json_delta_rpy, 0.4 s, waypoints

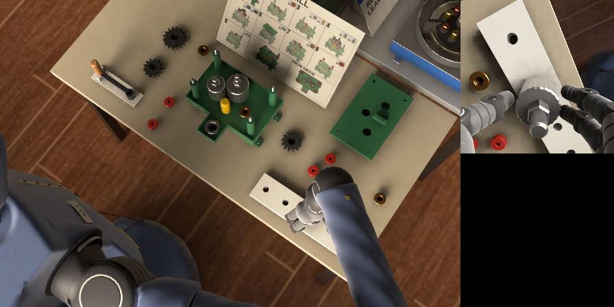R 522 -452 835, 0 0 -100, -88 48 0, 62, tips 0 -43 176, 15 42 178, -15 42 178. Base. Camera 196 -504 2509, 19 20 -96, 59 -81 -5

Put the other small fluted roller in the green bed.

{"arm": {"position": {"x": 0.2, "y": -0.1, "z": -0.8}, "grip": 0.25, "thumb": {"thumb_x": 0.0, "thumb_y": 12.0, "thumb_z": 0.0}, "index": {"index_x": 0.0, "index_y": -12.0, "index_z": 0.0}, "middle": {"middle_x": 0.0, "middle_y": -12.0, "middle_z": 0.0}}}
